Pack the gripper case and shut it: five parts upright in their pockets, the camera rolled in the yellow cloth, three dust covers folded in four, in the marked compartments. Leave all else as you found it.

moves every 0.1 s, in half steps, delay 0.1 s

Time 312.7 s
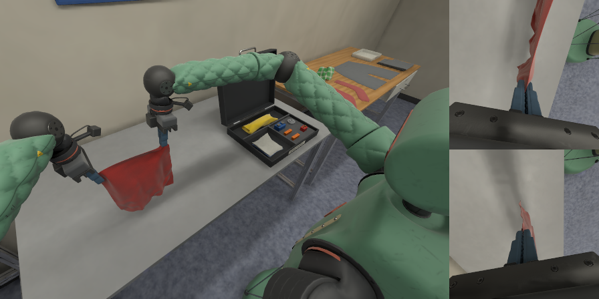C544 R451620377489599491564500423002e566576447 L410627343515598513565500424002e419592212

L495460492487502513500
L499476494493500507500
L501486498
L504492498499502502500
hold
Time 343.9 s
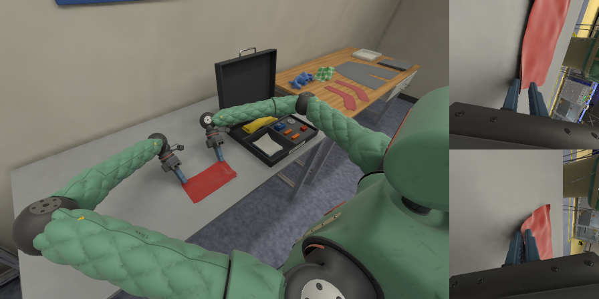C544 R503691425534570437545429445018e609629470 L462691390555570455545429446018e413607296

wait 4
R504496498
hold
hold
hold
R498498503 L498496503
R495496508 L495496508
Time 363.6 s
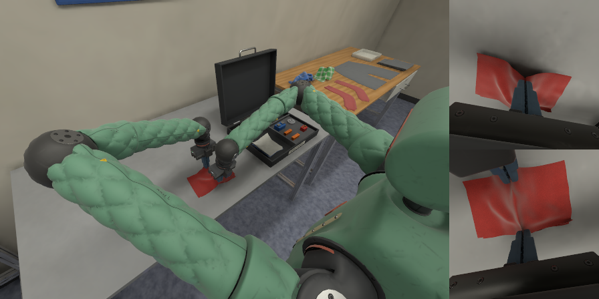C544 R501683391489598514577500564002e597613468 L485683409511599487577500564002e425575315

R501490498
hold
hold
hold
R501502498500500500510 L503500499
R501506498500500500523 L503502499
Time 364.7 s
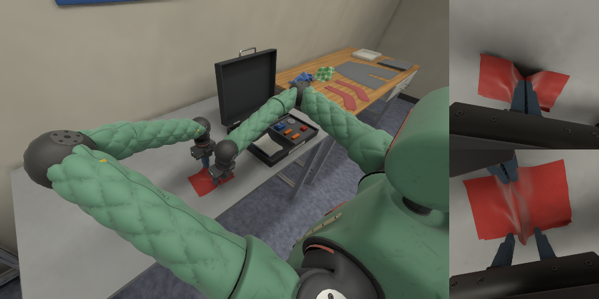C544 R500687391489599513577500563037e597615468 L485685409511598487577500564002e425576315

R501518498 L503506499
R503516499 L503506499
R503516499 L501508498
R501516498 L501508498
R501516498 L501506498
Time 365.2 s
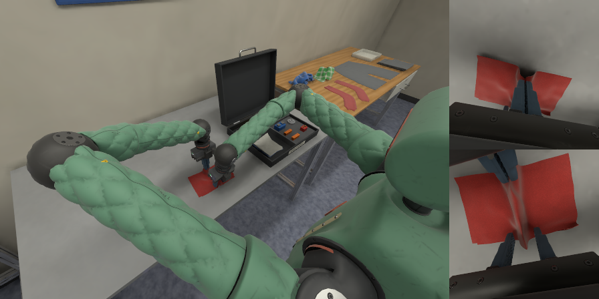C544 R500692391489599513577500563037e596618467 L485688409511598487577500564002e425578316

R501510498 L503504499
R503504499 L503502499
hold
R501500498
hold
hold
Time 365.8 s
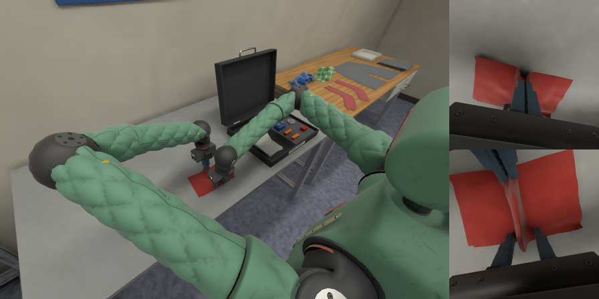C544 R500694391489599513577500563037e596619467 L485689409511599487577500564002e425578317

R503498499500500500492
R504498501500500500490 L504498501
R507496500500500500490
R507496500502500501490 L505496503
R506496499502500501490
R506496499500500500490 L504498501
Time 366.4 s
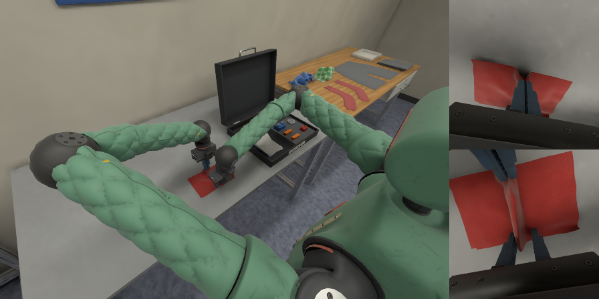C544 R501694391489598514577500563025e597619468 L486689410511598487577500564002e425578317

R506494499500500500492 L504498501
R504496501499500502492 L506498502
R503496499499500502492
R503498499500500500495
hold
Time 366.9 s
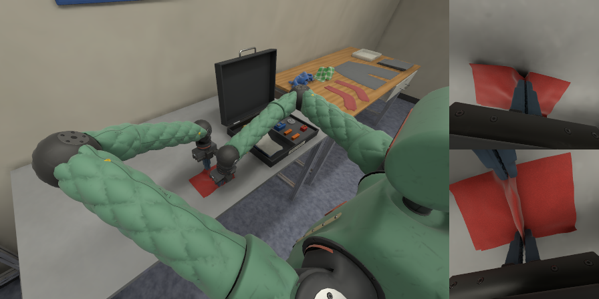C544 R502694391489598513577500563007e598619468 L486689410511598487577500564002e426578318

hold
hold
hold
R503492499 L501494498
R503486499 L501492498
R501478498 L501488498
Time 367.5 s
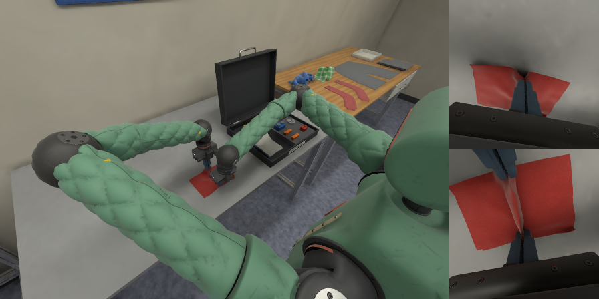C544 R502692391489598514577500563003e598618468 L486688410511598487577500564002e426578318

R501472498 L503484499
R503466499 L502480501
R503462499 L500478500
R503456499 L501466498e503490499
R501450498 L501454498e506482499
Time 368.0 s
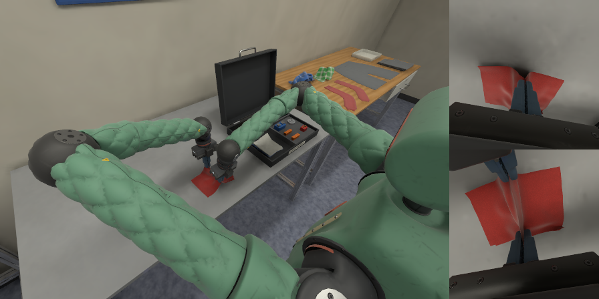C544 R502684391489598514577500563003e599613468 L486683410511598487577500564002e426575316

R501448498 L503448499
R501448498 L503448499
R501448498e501470498 L500448500
R501448498 L500448500
R503448499 L501448498
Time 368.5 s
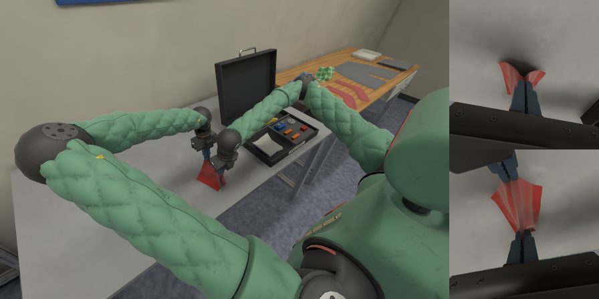C544 R502672391489598514577500563003e599607468 L486672410511599487577500564002e427570313

R503446499 L501446498e504482501
R501448498 L503450499
R501454498 L503452499
R503466499 L503466499
R503474499 L501476498
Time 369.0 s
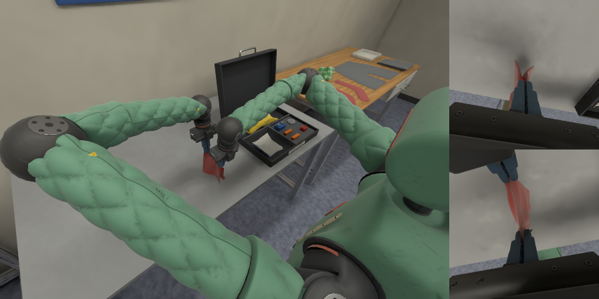C544 R502659391489598514577500564003e600598468 L486658410511599487577500564002e427563310

L501488498
hold
R501498498 L503496499
hold
hold
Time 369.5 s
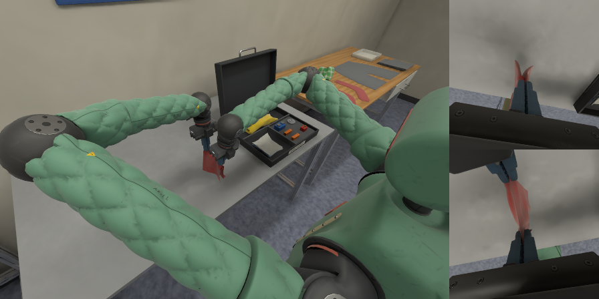C544 R502658392489598514577500563003e600597468 L486657410511598487577500564002e428563309

hold
hold
R508494503 L507496504
R517490511 L517492511
R532484521 L532486521
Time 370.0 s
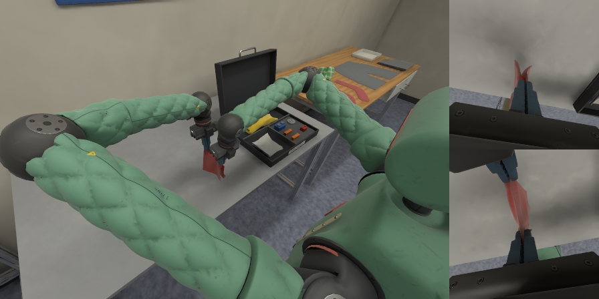C544 R503657392489598514577500563003e602597468 L487657411511598487577500564002e428563311

R542480530 L542482530
R549478534 L551478536
R553476537 L553478537e531496556
R553478537 L553482537e532498557
R551482538 L551486538e531504558
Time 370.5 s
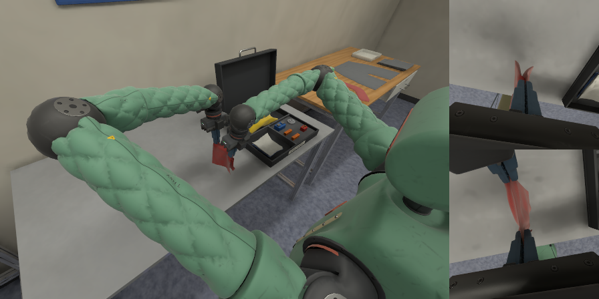C544 R515652402488598513577500564003e620596472 L500652420511598486577500564002e435559322

R553488537 L551488538e533506560
R555490540 L555490540
R558494540 L556494542
R558496540e584510502 L556498542
R555498540e584508500 L555498540
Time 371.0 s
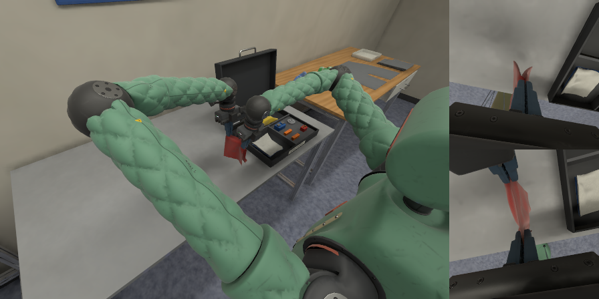C544 R530651413488598513577500564003e641597473 L514651432511598486577501564002e445559336

R554496538 L554498538
R554496538 L554498538
R555496540 L555498540
R555498540 L555496540
R556498539 L556496542
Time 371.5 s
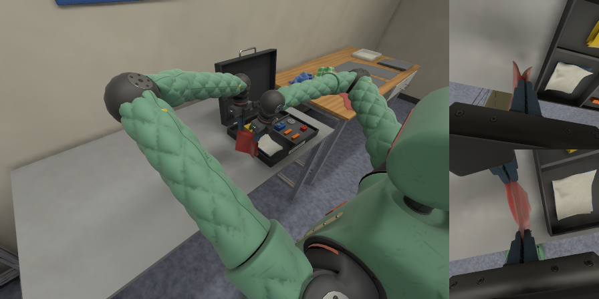C544 R543651423489598513577500564003e659599471 L527651442511598486577500564002e453560346

R556496539e579512482 L555496540
R555496540e578508479 L555498540
R553496539 L553498539
R555496540 L556498539
R558496540 L556498539
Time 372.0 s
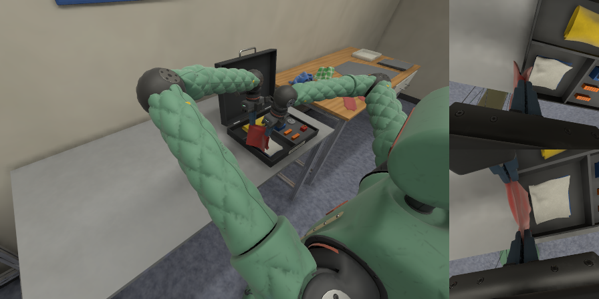C544 R559651436489598513577500564003e685602465 L544651454511598486577500564002e467563361

R556496539 L555496540e558520550
R556496539 L555496540e563520550
R553496539 L553496539
R553496539 L555498540
R555496540 L555498540
